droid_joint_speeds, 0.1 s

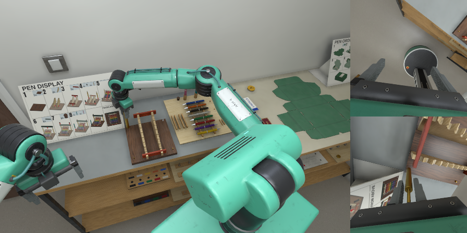R joints 97 14 -104 63 102 -82 134, 727 -69 130, 0 1 -100, -100 -6 0, 24. L joints 121 62 -91 123 -64 104 -116, 426 283 331, 0 0 -100, 0 -100 0, 110. Torso joints 600. Camera 45 200 915, 50 -44 -75, -63 -78 4

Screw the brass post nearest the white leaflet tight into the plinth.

[-0.11, 0.02, 0.21, 0.00, -0.16, -0.13, -2.02, 0.79, 0.00, -0.01, 0.00, 0.00, 0.00, 0.00, 0.00, 0.00, 0.001]
